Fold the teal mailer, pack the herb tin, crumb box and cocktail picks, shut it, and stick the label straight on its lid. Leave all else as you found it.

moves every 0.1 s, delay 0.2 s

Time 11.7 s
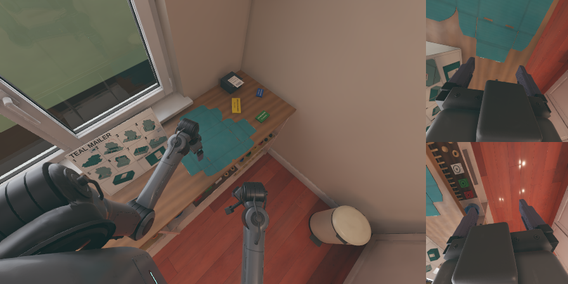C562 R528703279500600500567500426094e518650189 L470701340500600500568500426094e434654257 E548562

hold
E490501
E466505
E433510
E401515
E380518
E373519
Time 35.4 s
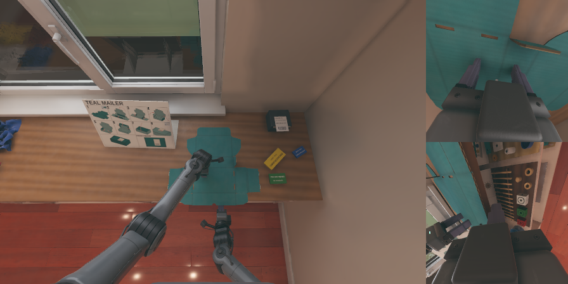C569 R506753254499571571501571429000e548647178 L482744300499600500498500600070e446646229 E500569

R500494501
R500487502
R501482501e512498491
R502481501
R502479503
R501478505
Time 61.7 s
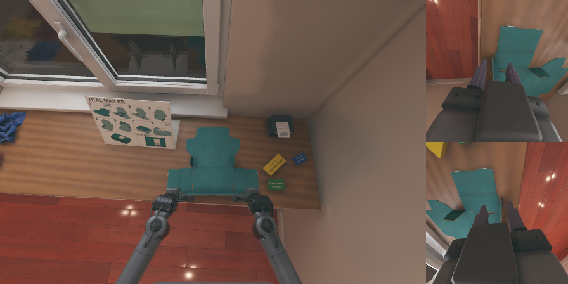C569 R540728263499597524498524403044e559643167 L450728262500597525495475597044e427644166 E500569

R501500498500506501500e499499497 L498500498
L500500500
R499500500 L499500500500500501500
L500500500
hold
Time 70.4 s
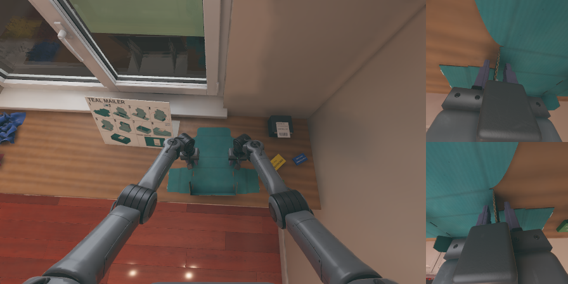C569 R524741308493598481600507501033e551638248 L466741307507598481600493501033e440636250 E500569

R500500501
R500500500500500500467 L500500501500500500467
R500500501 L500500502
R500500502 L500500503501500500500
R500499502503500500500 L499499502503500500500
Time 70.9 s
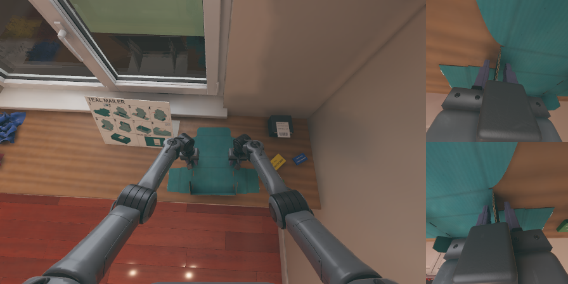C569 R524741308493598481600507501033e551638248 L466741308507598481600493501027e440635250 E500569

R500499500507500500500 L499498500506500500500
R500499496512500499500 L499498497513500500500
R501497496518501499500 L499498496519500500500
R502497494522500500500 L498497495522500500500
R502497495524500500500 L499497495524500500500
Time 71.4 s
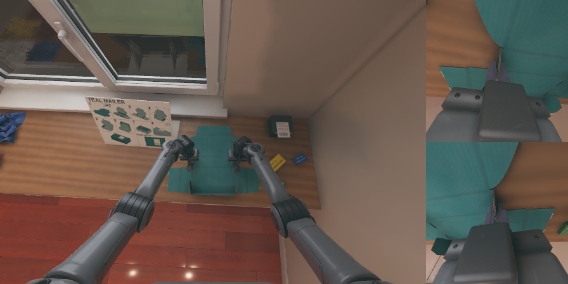C569 R524740308494600495600506502007e557645234 L466740308507600495600493500007e433644235 E500569

R501497496525500499500 L499497495526499501500
R500497495525500499500 L499498494526499500500
R500498495522500500500 L500498494522500500500
R500498496518499500523 L500499496518500500500
R501499498511500500500 L500500499511500500500
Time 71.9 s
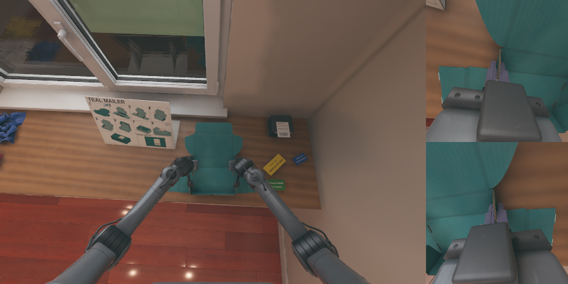C569 R524738305493592538600506504007e574649215 L466738305507592538600494497007e416648216 E500569

R501500500504500500500
hold
R500500501
hold
R500500500499500500500
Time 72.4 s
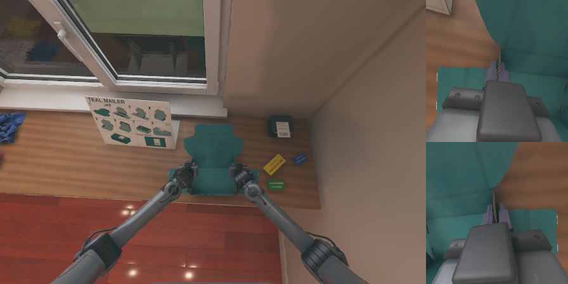C569 R524738305493586550600505505028e576649213 L466738304506587549600495496006e414648214 E500569

R500500499495500500500
R500500498489500499500
R500500496480500499500
R501501494471500498500
R502500492466499498500
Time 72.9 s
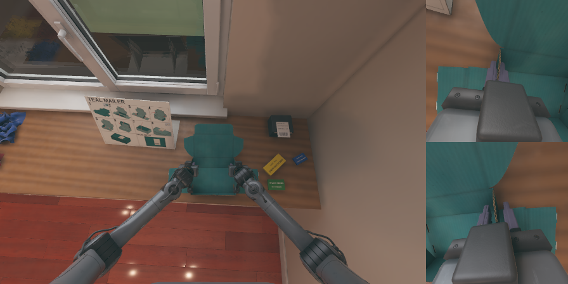C569 R524738304494592539600505505030e572649215 L466738304506587549600495497006e414648214 E500569

R501498490464499498500
R500497489465500498500
R498496490468500499500
R498496492475499499500
R499496495483499499471
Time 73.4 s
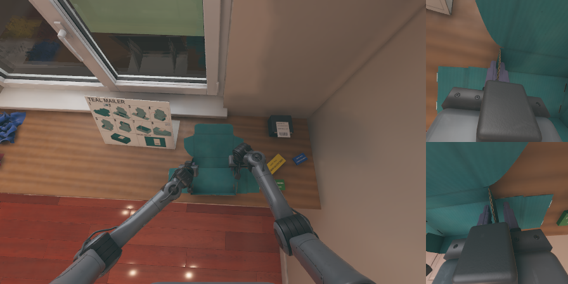C569 R525738299498598478600503502030e551642240 L466738304506587549600495497006e414648214 E500569

R500498497491500500500 L500500500
R500499499497500500500
hold
L500501500
hold
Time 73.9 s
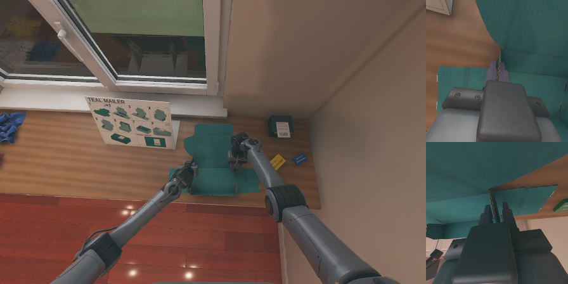C569 R525737297499590457600503503011e547635252 L466738304506587549600495497006e414648214 E500569

L499501500501500500530
hold
hold
hold
hold
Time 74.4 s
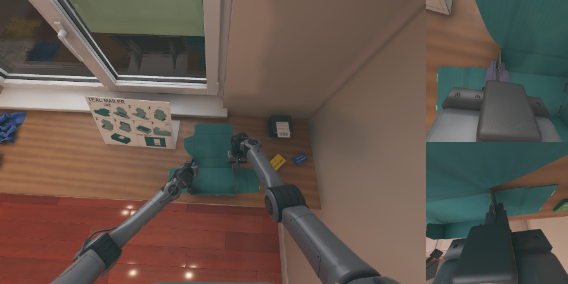C569 R525737297499590457600503503007e547635252 L466738304506587549600495496022e414648214 E500569

hold
L500499500
L500493497
L500486492
R500501500505500500500 L500476485
R499501498509500500500 L499468479500500500484e477494484
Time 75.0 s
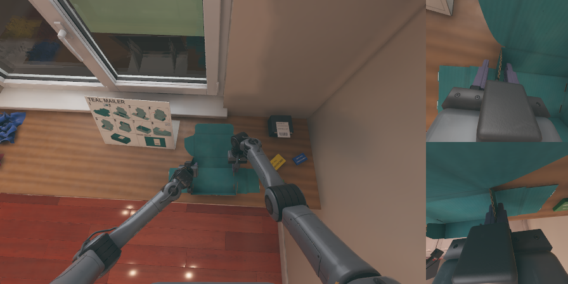C569 R525737297499590457600503503007e547635252 L466736303506586550600495497036e412647212 E500569

R499504495514500500500 L492472478497500500500e477493485
R500505495519500499500 L483480483493500501464
R501506494523500499500 L474491485487499502500
R500507494527499500500 L467500484480498503500
R499508494527499500500 L460510485477498504500
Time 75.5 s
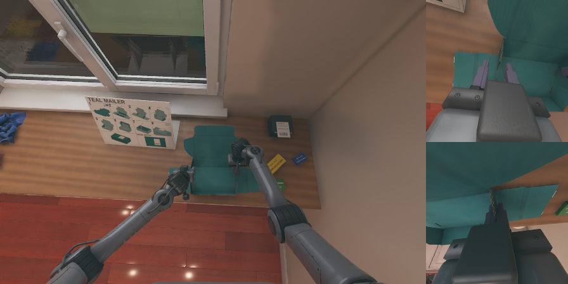C569 R525738296499598480600501503007e555647230 L461723293506590543600495497027e403645203 E500569

R499508495526499500500 L457519486476499503500
R498508496524499500500 L457525488479499502500
R499507496520500500500 L460528491484499501500
R499505497516500500500 L465530495491500501500
R500504498512499500500 L473530498496500501500
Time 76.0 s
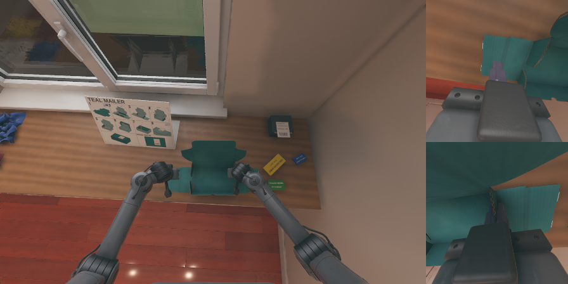C569 R524742293498596528600500504007e575649214 L437733285501600503600499501000e416649204 E500569

R501505499507500500500 L483526499
R501506500 L491520500
R500506500 L495511501
L498504499
hold
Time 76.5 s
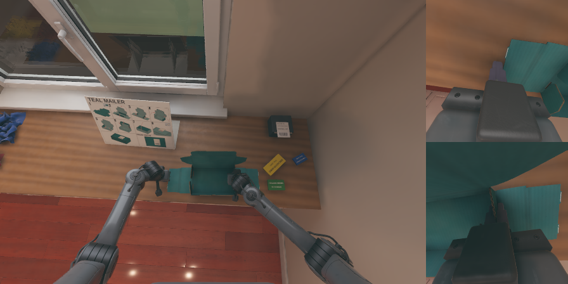C569 R524743293498593538600500504007e578648213 L428745285500600499600500501000e413648210 E500569

hold
L504500498
L508500498
L509500498
L507500499
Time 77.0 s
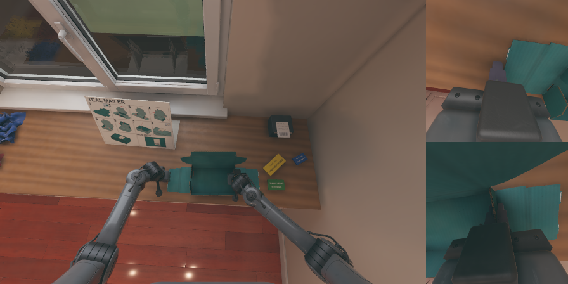C569 R524743293498593538600500504007e578648213 L430745284500600500600500501000e413648209 E500569

L504498500
L504495500
L504491500
L505488500
L507484500
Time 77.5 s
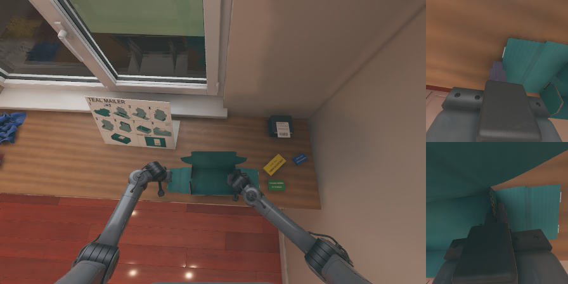C569 R524743293498593538600500504007e578648213 L431743284499600500600501501000e414648208 E500569

L509480500
L511477500
L513476500
L515477500
L516478500
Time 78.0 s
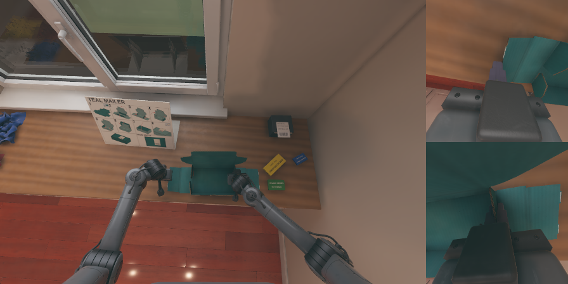C569 R524743293498593538600500504007e578648213 L435732284499600499600501501000e418650204 E500569

L518479500
L519480500
L518483500
L518486500
L515489499
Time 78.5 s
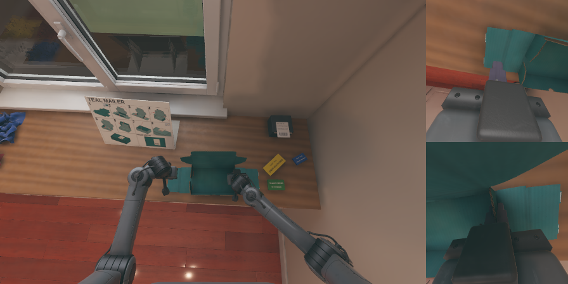C569 R524743293498593538600500504007e578648213 L444721284500600500600500501000e428651202 E500569

L508495499
L487506500
L466516500
L459526500
L464533500
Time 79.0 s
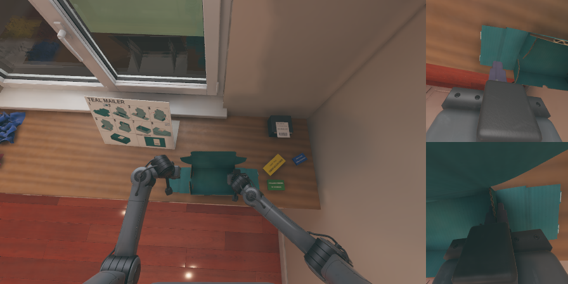C569 R524743293498593538600500504007e578648213 L442721284500600500600500501000e427651202 E500569

L473538501
L483539500e474494513
L493533499e483496512
L499523499
L506512499
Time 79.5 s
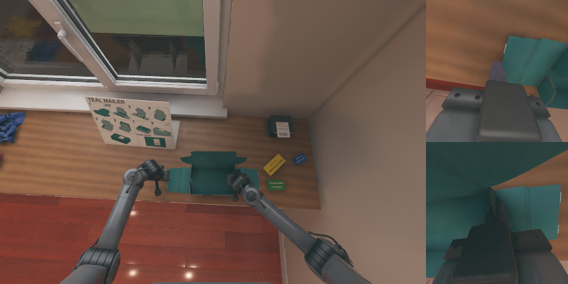C569 R524743293498593538600500504007e578648213 L429741284500600499600500501000e413648208 E500569

L508502500
L507493500
L508486499
L511480499
L515477499
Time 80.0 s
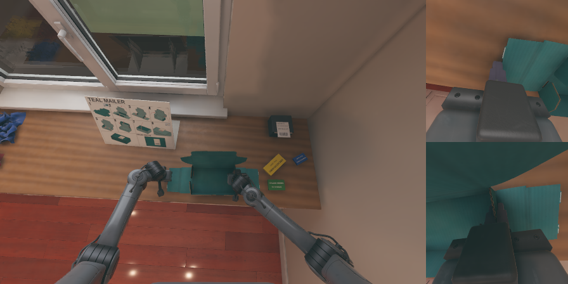C569 R524743293498592538600500504007e579648213 L432741284499600500600501501000e414649207 E500569

L519475499
L522475499
L525477499
L526479499500500499514
L524482499
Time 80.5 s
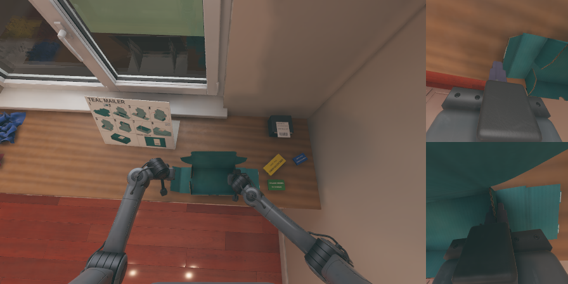C569 R524743293498592538600500504007e578648213 L442726284500600500600500501000e422650203 E500569

L522485500500500500534
L519489500
L517492500500500500540
L516495500500500500540
L516498500500501499531
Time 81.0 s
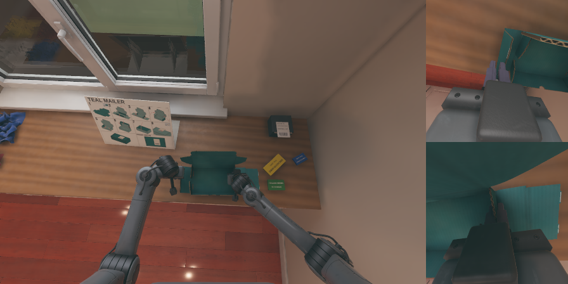C569 R524743293498592538600500504007e578648213 L452720284499600500600501501023e430651203 E500569

L511500500
hold
hold
hold
L497505501508499493500
L496509504516498486500
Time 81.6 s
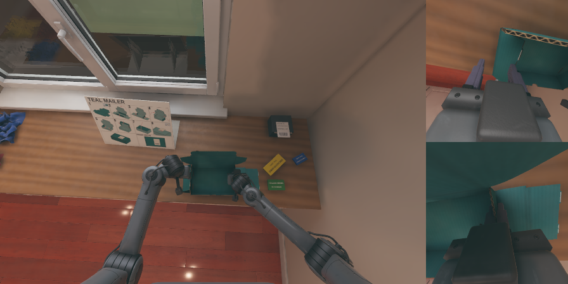C569 R524743293498592538600500504007e578648213 L457719284500600500600500500054e431651203 E500569

L495512503518497483500
L498513504518497480500
L499512504517496480500
L501510504515495481500
L506509504513495484500
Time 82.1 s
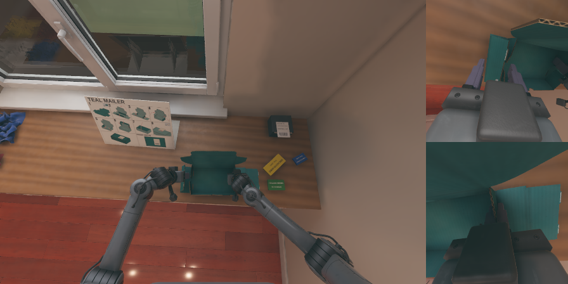C569 R524743293498592538600500504007e578648213 L456725287527592528596472501054e417649189 E500569

L509507503511495488500
L512504502509496493500
L514502501506497498500
L517502500
L519501500
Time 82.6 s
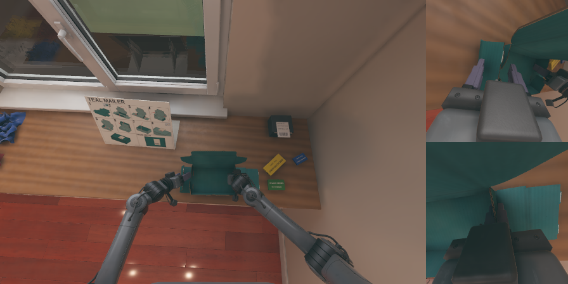C569 R524743293498592538600500504007e578648213 L460728288542577549588452501055e420648183 E500569

L518501500501500502500
L519503500502499505500
R499505499501499500500 L519505501503499510500
L517507502504500514500
L516508502505500516500
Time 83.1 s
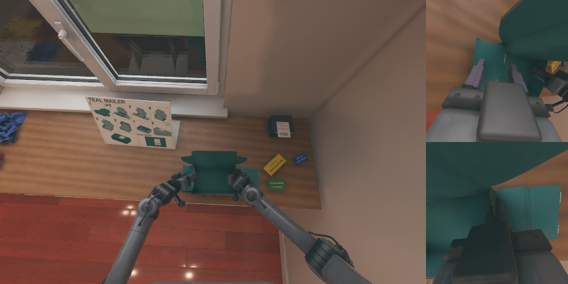C569 R525743293499592538600500504007e579648213 L466727289533578553592460502055e426648180 E500569

L513510503506499517500
L511511503507500515500
L509512504507501512500
L507513504506501507500
L507514504504502503500
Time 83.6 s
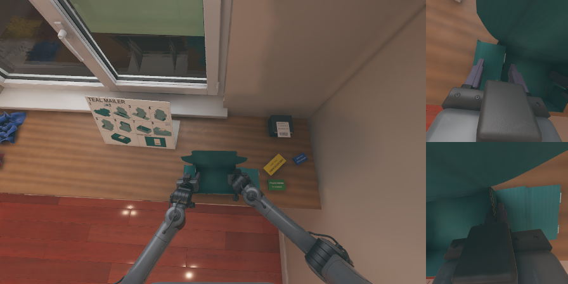C569 R525743293499592538600500503007e579648213 L468728289503579562600494502056e432649182 E500569

L506519504503503499500
L506524502502503496500
R499505499 L508527497
L512525498498503494500
L507516500
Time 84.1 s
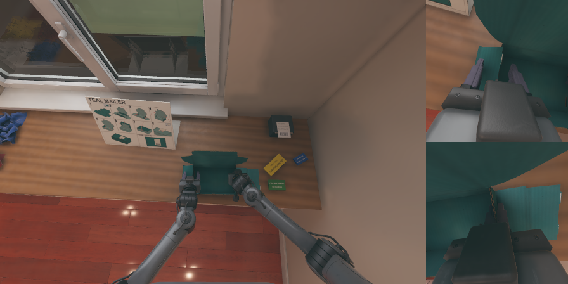C569 R525743293499592538600500504007e579648213 L467735290495573568600505502055e434650185 E500569

L497506500499501497473
L497502499
L497500500500500499460
L497500500500500500460
L498499499500500500460
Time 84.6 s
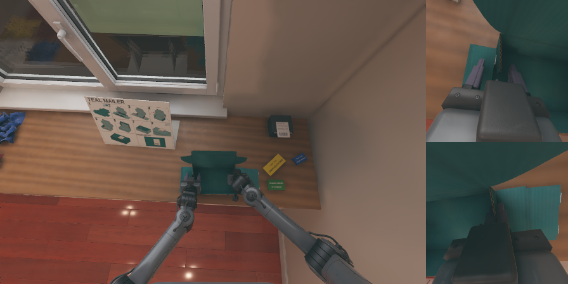C569 R524743293498592538600500504007e578648213 L468738290499574567600500501054e434650186 E500569

L500499499500500501467
L498499499499500503500
L496502499499500504500
L494501499499500504500
hold
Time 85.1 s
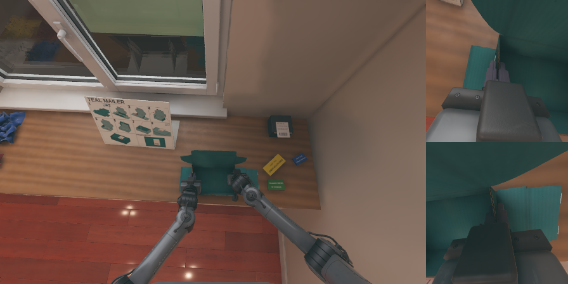C569 R524743293497592538600501504007e578648213 L468737290497574567600503501007e435650186 E500569

hold
hold
L494503499500499503500
L494505499
L494508499
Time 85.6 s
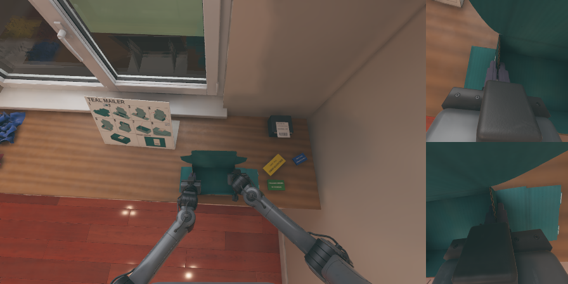C569 R524743293497592538600501504007e578648213 L468737290497574567600505499007e434650186 E500569

L494509499500498502500
L493509499500498501500
hold
hold
L493505498500499501519e496500503
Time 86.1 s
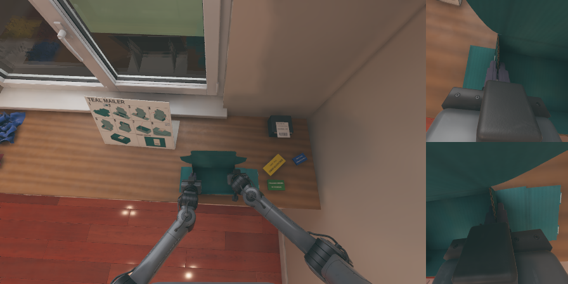C569 R524743293498592538600501504007e578648213 L468738291497574567600504500007e435650187 E500569

L493502498500499499500
L494500499501499498500
L494498499501499498500
L491494499
L490489499
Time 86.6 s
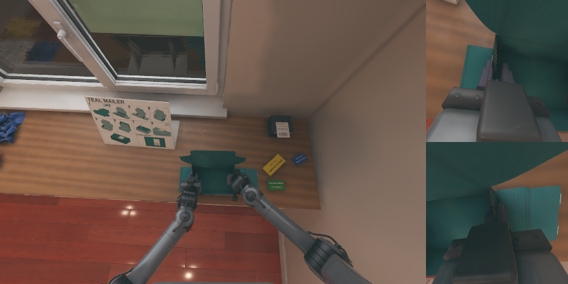C569 R524743293497592538600501505007e578648213 L469736290501574567600499500024e432650186 E500569

L492478499
L495467499499499501500
L500461500
L500462501
L500472500
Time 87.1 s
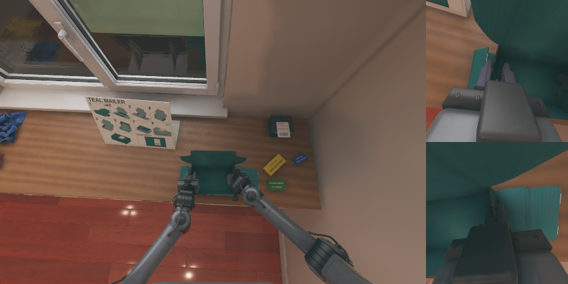C569 R524743293498592539600501505007e578648213 L467720290500575567600500501026e429649180 E500569

L501482500
L500492500
L500498500
hold
hold
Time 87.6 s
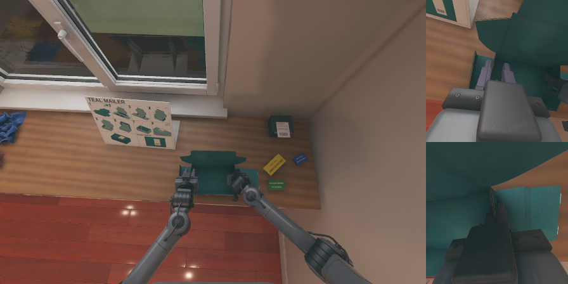C569 R524743293498592539600501505007e578648213 L467714290499575567600500501026e428648178 E500569

hold
L499500501500500499500e493500503
L497501503501501497500e484500506
L494501505501503496500e475499508
L492502505499503495500e468498512
L488503504498503495500e461495516
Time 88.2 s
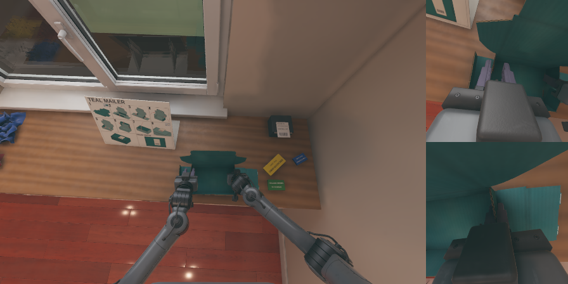C569 R524743293498592539600501505007e578648213 L466714291502574567600497500026e422648180 E500569

L483505502497503495500e456491518
L477506499495503495500e454487519
L472507497493502497500e454484519
L467507495492500499500e456481519
L465507493491499500500e460480518
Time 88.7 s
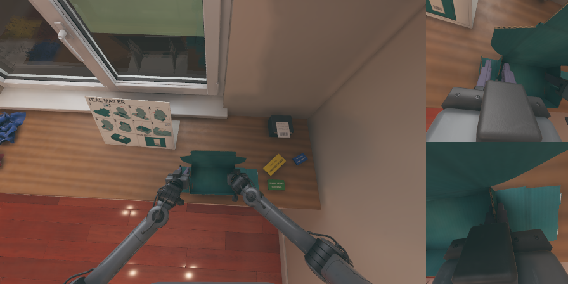C569 R524743293498592539600501505007e578648213 L456716292512577562599488495026e398642190 E500569

L465506492492498501500e466480515
L469504493493498501500e474482511
L478502495495498501500e482487508
L487501497e490493505
Le497497502
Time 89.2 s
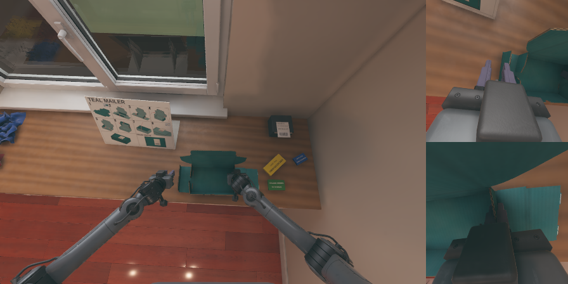C569 R524743293498592539600501505007e579648213 L438719289510585551599489500026e381632197 E500569

L499500499499500500500
L501500500
hold
hold
hold
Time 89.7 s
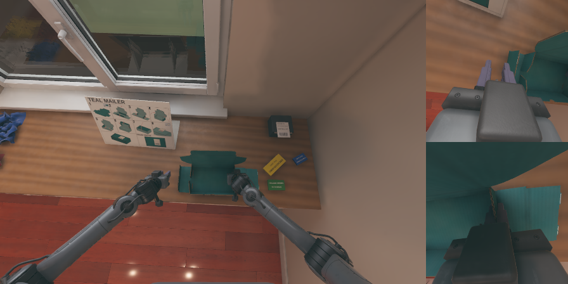C569 R524743293498592539600501505007e578648213 L436719288509586550599489501026e381632197 E500569

L503511500500500499474
L507524501500500498500
L512538501500500497500
L514545501500501496500
L513540500500501496500
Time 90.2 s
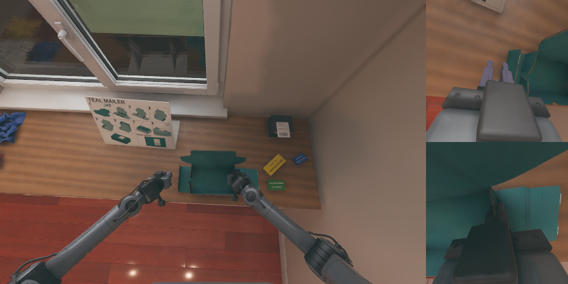C569 R524743293498592539600501504007e578648213 L439729289511586550599487501005e386636199 E500569

L509528500
L509516499500500499500
L510507499
L509502499
L507500499
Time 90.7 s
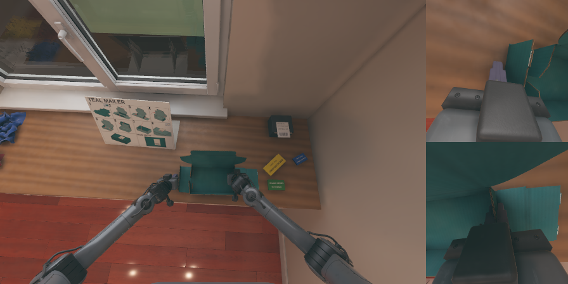C569 R524743293498592539600501504007e578648213 L445742289515585550598482500000e395642201 E500569

L506497500500500498500
L505493500500500496500
L506491499500500493500
L507491499500500489524
L506492499500500487500
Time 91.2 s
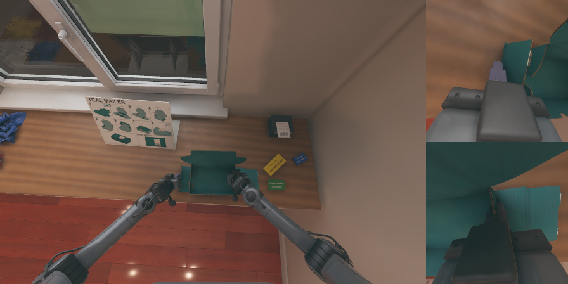C569 R524743293498592539600501504007e578648213 L448740289520584550597477500000e395641201 E500569

L505494499499500486540e491495501
L506495499499500486500
L509496499500501486540
L514497498500501486536
L514498498500500486500
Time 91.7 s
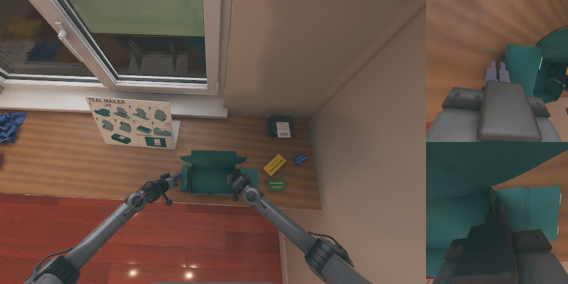C569 R524743293498592539600501504007e579648213 L450736289541577550588453500023e391639200 E500569

L513498499500500488500
L512498499500500491500
L510497499500500494500
L508497500500500496500
L506494500
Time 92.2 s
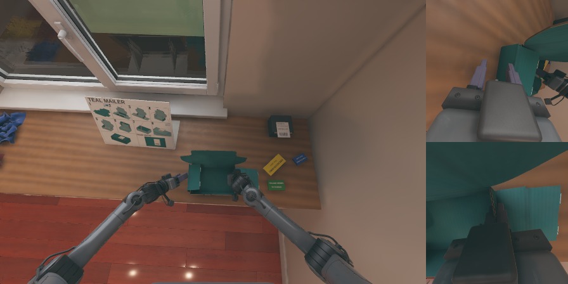C569 R524743293497592539600501504007e578648213 L456735289555567550578437500044e393641201 E500569

L504490500
L504490500
L507491499
L512492499500500501500
L517493500500500502500
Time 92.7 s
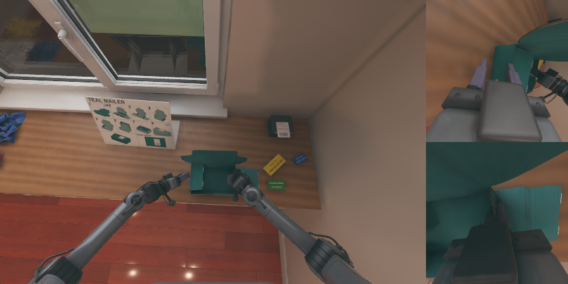C569 R524743293497592539600502504007e579648213 L459731289555567550577436500043e393640199 E500569

L522496499500501503500
L516499499500500505500
L509500499
L504501499
L500501499500500501500
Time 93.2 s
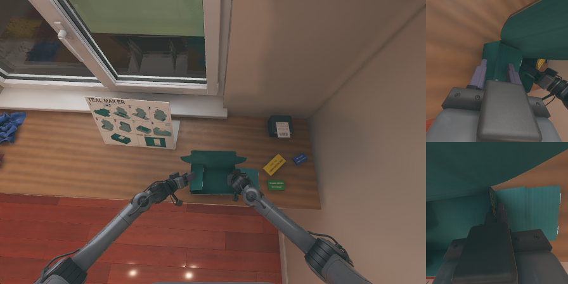C569 R524743293498592539600500504007e578648213 L467729289551570550581441500044e396642199 E500569

hold
hold
L502501500501499508506
L505501501503498516510
L507502501505498520500
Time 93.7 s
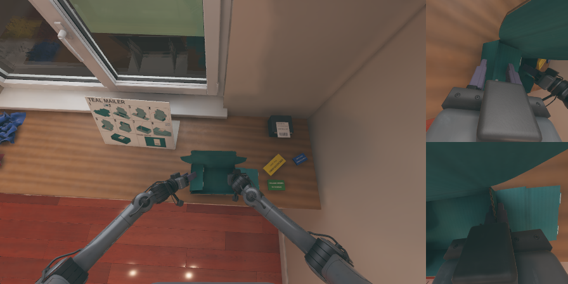C569 R524743293498592539600500504007e579648213 L467729289547572551584445500044e396642198 E500569

L508504501505498522500e517508502
L508507502505498522500
L507508501506498521500
L504511501506499519500
L503516501506499516500
